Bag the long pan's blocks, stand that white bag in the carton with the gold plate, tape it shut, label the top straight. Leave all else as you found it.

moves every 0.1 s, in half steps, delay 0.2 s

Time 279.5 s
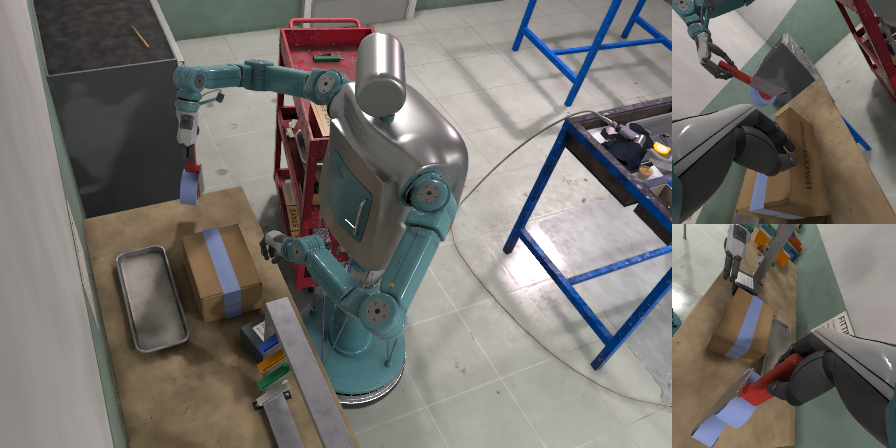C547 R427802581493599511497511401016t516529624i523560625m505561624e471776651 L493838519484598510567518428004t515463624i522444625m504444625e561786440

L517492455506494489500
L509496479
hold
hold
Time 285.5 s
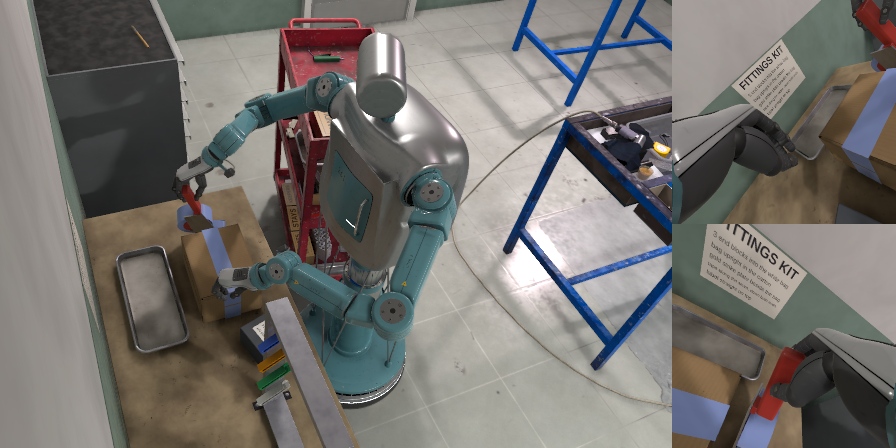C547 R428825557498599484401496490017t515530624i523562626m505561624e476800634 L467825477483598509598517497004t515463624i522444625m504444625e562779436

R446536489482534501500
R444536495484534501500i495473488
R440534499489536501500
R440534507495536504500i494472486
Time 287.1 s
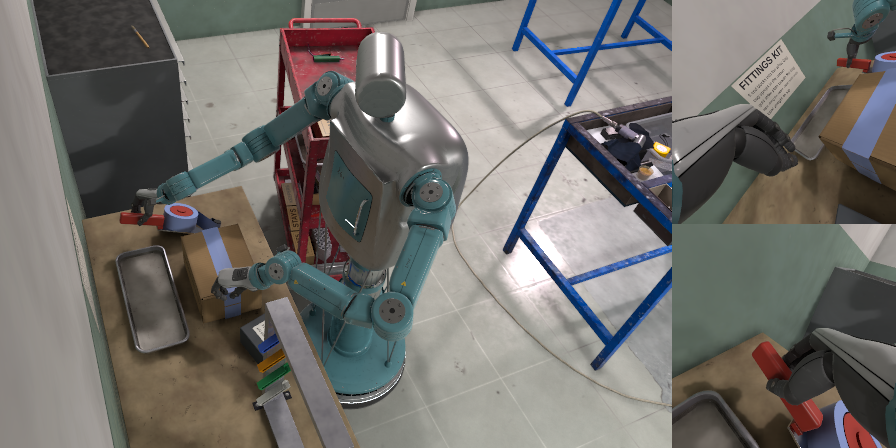C547 R386861568466589470435500576015t520533623i520565626m504560624e477809608 L467825478483598509598517497004t515463624i522444625m504444625e562779436

R498548503500504503500
R500542503499504502500
R500532503
R499518502t498534484i500472488m501495499
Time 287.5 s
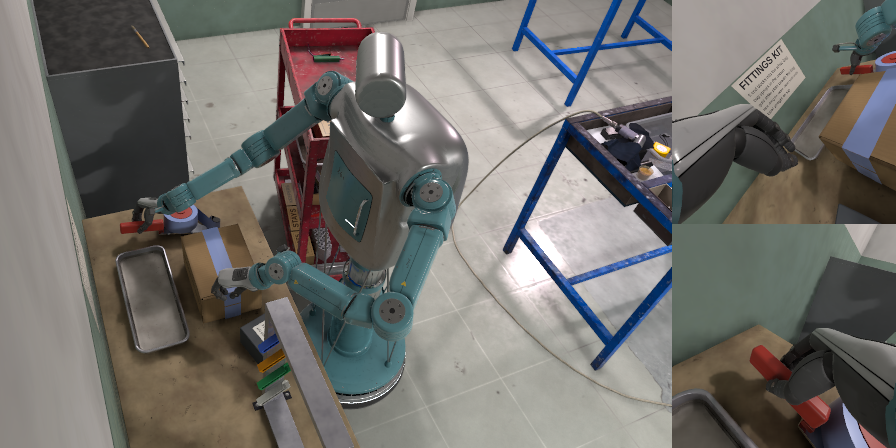C547 R385872570463588472439500579015t520532624i520564626m504559623e477809602 L467825477483598509598517497004t515463624i522444625m504444625e562779436

hold
hold
R502500501500500500500t499534484i503474489m500493497
hold
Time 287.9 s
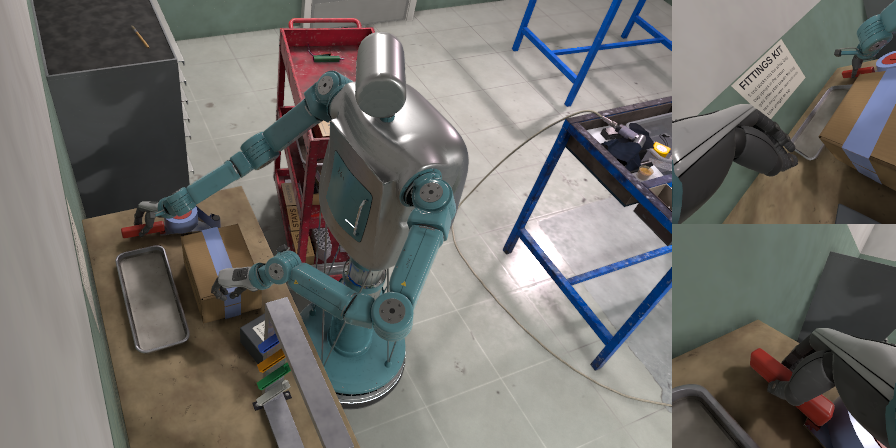C547 R385875570462588472440500580016t517532624i516563626m505561624e477808599 L467825477483598509598517497004t515463624i522444625m504444625e562779436

hold
R499498502499496502500i492472487
R500498503500490503500i490474487m500489495
R501500506502486501500t507532486m501485494
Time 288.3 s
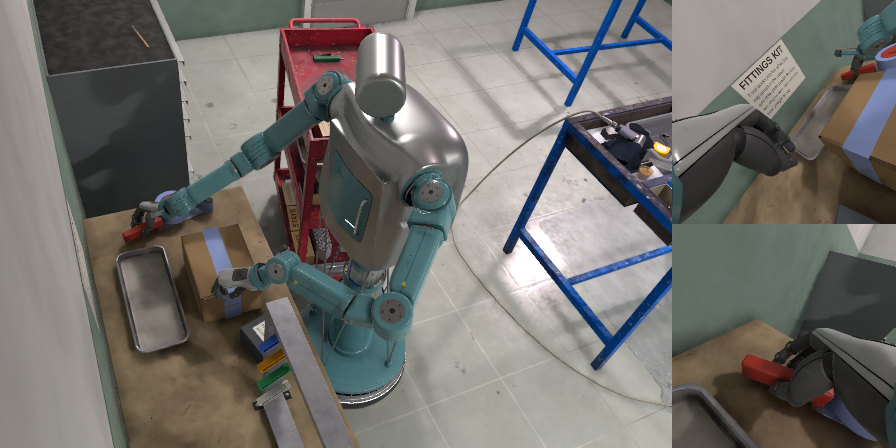C547 R385875570463588472440500580015t510533623i528560625m505565626e477808599 L467825478483598509598517497004t515463624i522444625m504444625e562779436

R502502507500484500500t511531486i496475488
R504502508500484500500t513532486i498476489
R504502508500484500500m499487495
R504502505500486500500
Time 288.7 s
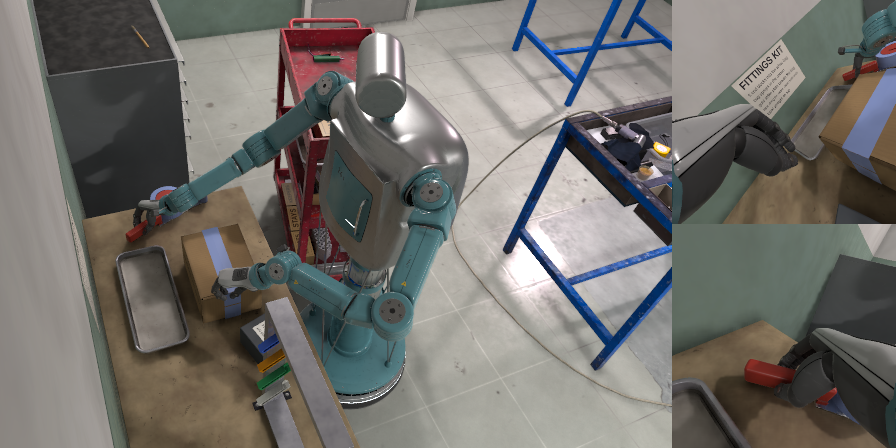C547 R385875571465588468432500574015t507533623i520561626m506564626e478809603 L467825477483598509598517497004t515463624i522444625m504444625e562779436

R502498501502488501500t509534485i492474487m499489495
R502498501t508535484i490473486m500488495
Rt509534484i493473486
R499500502499500502500i497475488
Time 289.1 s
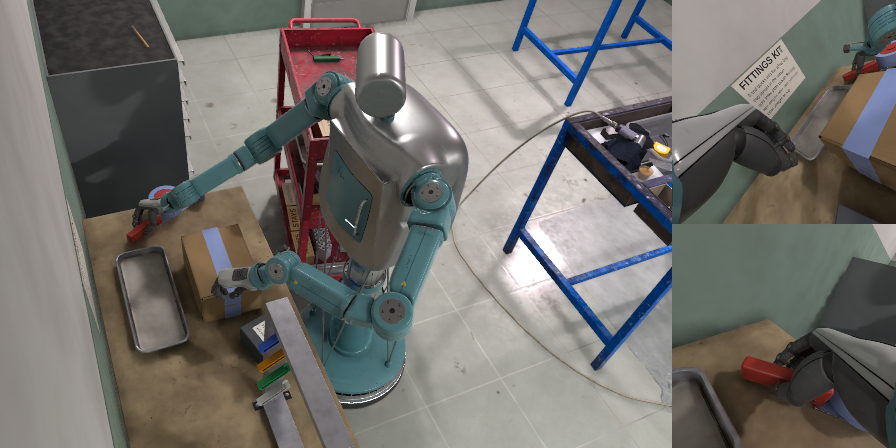C547 R386875571469589466426500567015t512532624i524561626m505564626e479810608 L467825478483598509598517497004t515463624i522444625m504444625e562779436

Rt511534484i499476489
hold
hold
R501500498500506500500t511535484i504479492m500489495
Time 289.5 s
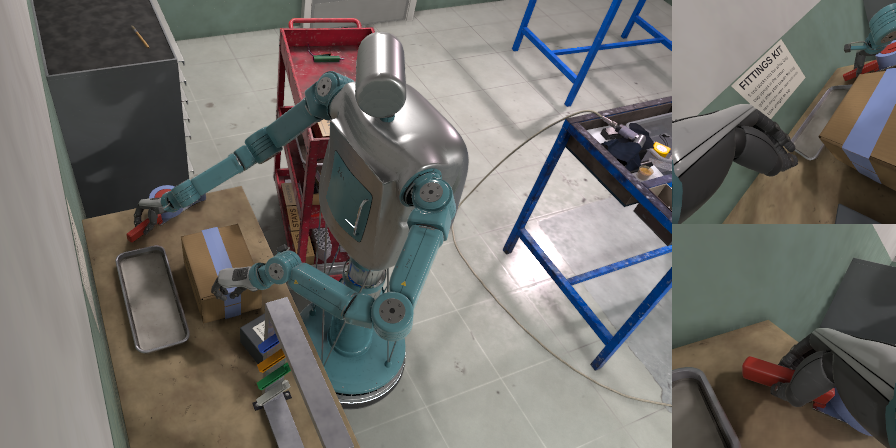C547 R386875572468588465426499567016t512532624i517561625m506563626e479811609 L467825478483598509598517497004t515463624i522444625m504444625e562779436

R501500498498510499500
R500500497498514499500
R498500496500518500500t510534484i500476489
R498500496500518500500
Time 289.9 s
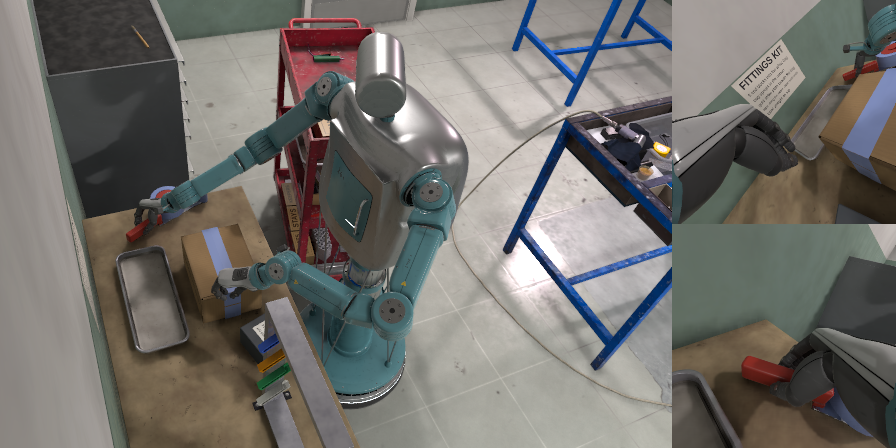C547 R386875572467588466429500570016t514532624i520561626m506563626e479811608 L467825478483598509598517497004t515463624i522444625m504444625e562779436

R498498496500518500500i497475488m499487494
R498498496500518500500i491474487
R500498497500520500500
R500500497500520500500t510534484i498476489
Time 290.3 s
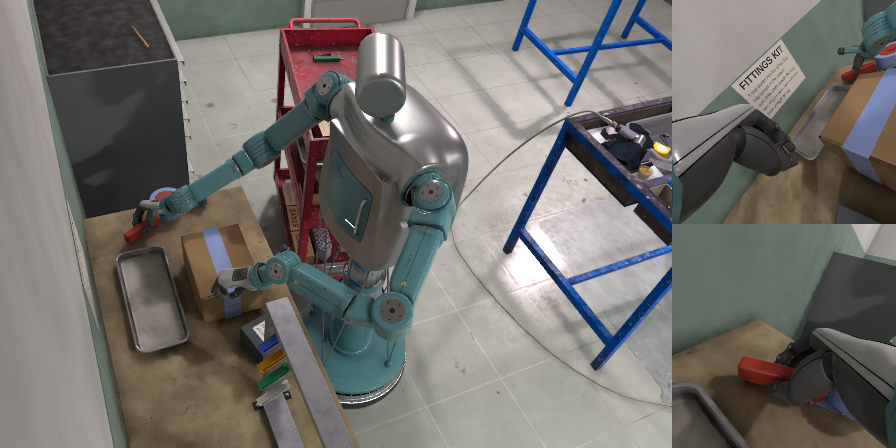C547 R385875571463588471438500579016t515531624i523561626m505565626e478809602 L467825478483598509598517497004t515463624i522444625m504444625e562779436

R500500497500518500500
R500498497500516500500i496475488m501485493
R501498498500512500500i493474487
R501498498502508501500
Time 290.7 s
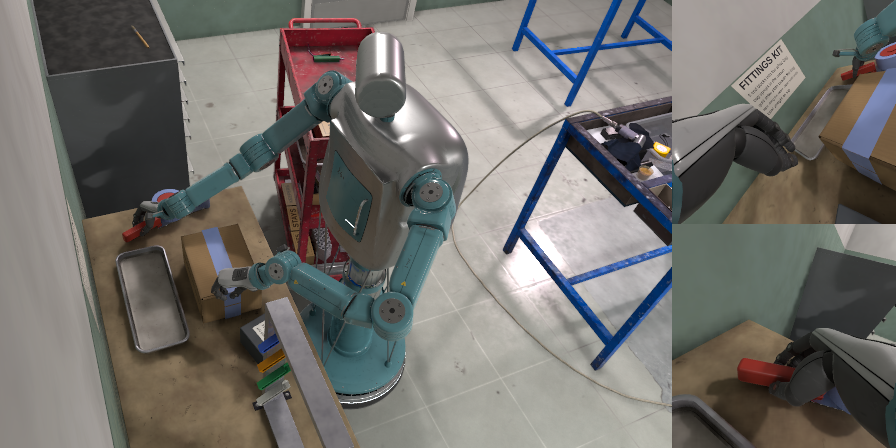C547 R385876571459588476450500587016t515531624i525560625m505565626e476806594 L467825478483598509598517497004t515463624i522444625m504444625e562779436

Rt511534484i499476489m499487494
hold
Rt510535484i501478490m500488495
Ri504480492
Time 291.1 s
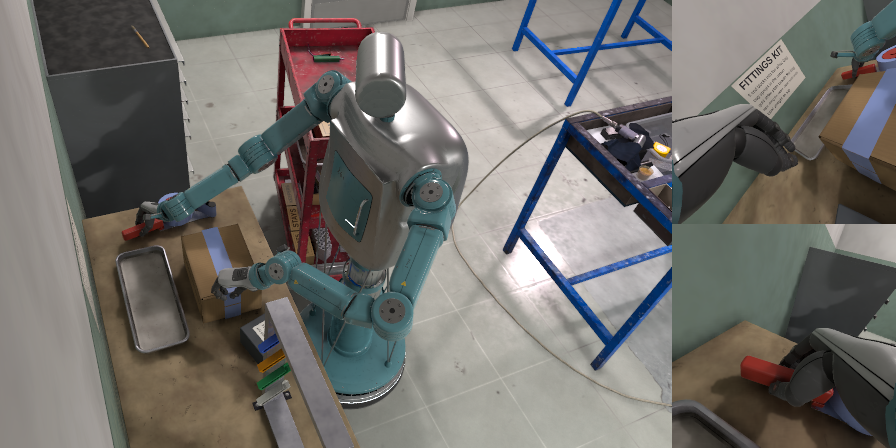C547 R385875571458588478453499588016t515531624i517561625m505563625e476805592 L467825478483598509598517497004t515463624i522444625m504444625e562779436

R501502496
R503504490t504535484i503478491m500491497
R503504487498500499500
R503504487i501477490
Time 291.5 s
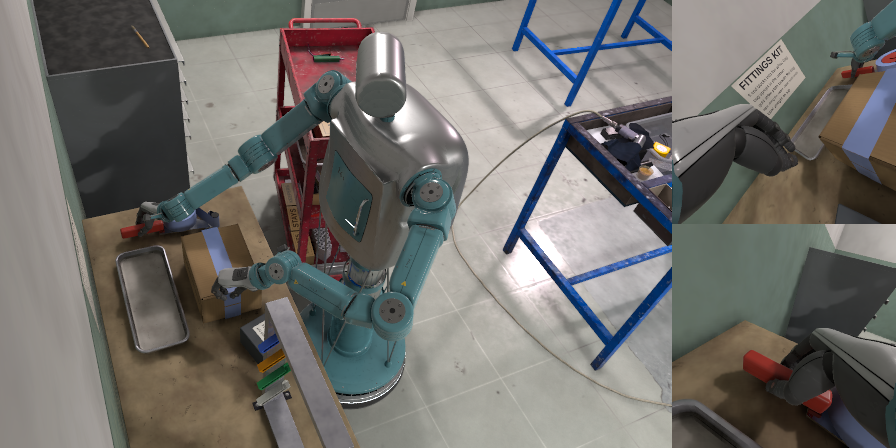C547 R385875570458588479453499588015t520531624i518562625m505561624e476805592 L467825478483598509598517497004t515463624i522444625m504444625e562779436

R500504490
Rt502535484i499476490m500491496
hold
hold
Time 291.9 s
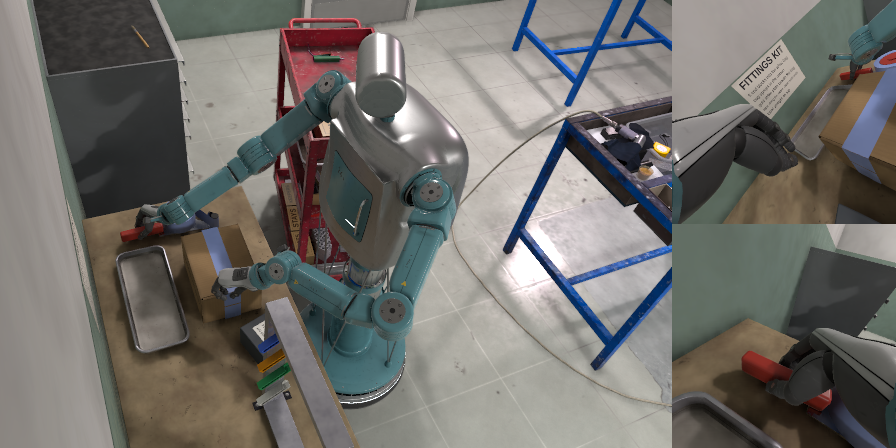C547 R386876568458588478453499588016t519531624i520561625m505561625e475804589 L467825478483598509598517497004t515463624i522444625m504444625e562779436

Rt500527489i497482492m500493497
Rt499510497i498494498m500498499
Rt499500500i500501500m500501500
Rt500499500i501502500m500502500
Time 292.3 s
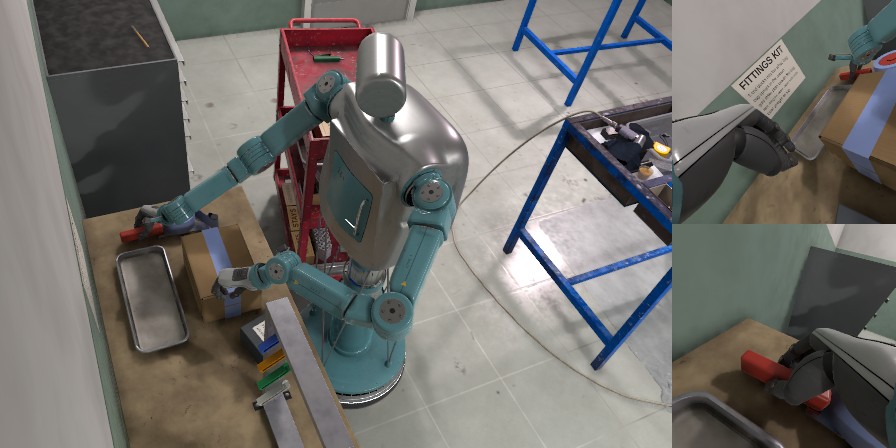C547 R386876568458588478453500588016t520530624i521561625m506561624e475803588 L467825477483598509598517497004t515463624i522444625m504444625e562779436

Rt500499500i501502500m500502500
Rt500499499i501502500m500503500
Rt499495499i500505500m500506500
Rt497492500i500509500m499509501
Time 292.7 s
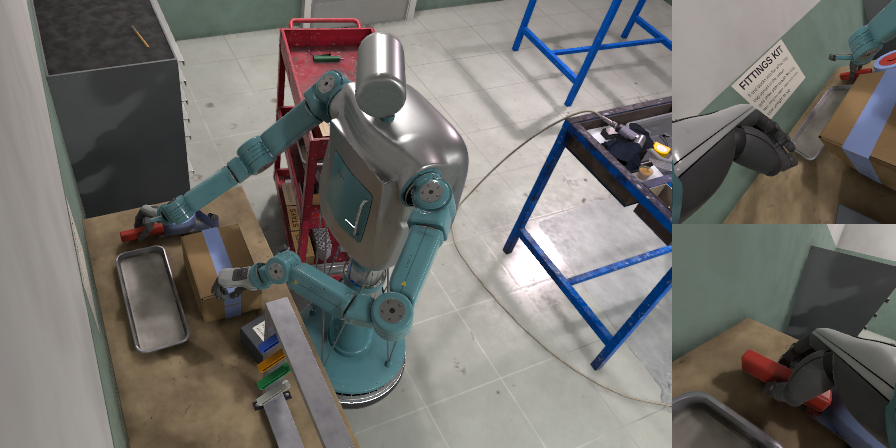C547 R386876568459588478453500588021t520527624i522564625m506564624e475803589 L467825478483598509598517497004t515463624i522444625m504444625e562779436

Rt496494500i499507500m499506501
hold
Rt498500500m499501500
hold
